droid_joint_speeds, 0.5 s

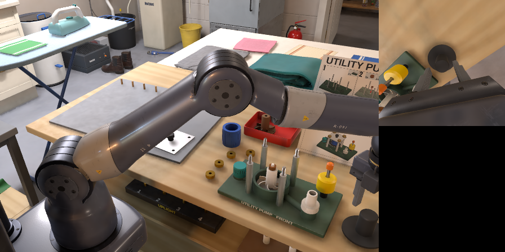R joints 59 64 36 0 80 -34, 392 -547 80, 0 0 -100, -41 -91 0, 56. Torso joints 487. Base. Camera -275 -528 651, 70 47 -53, 54 -84 -4

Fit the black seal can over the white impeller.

[0.00, 0.06, 0.06, 0.00, -0.12, 0.00, 0.49, 0.000, 0.000, 0.000, 0.000]
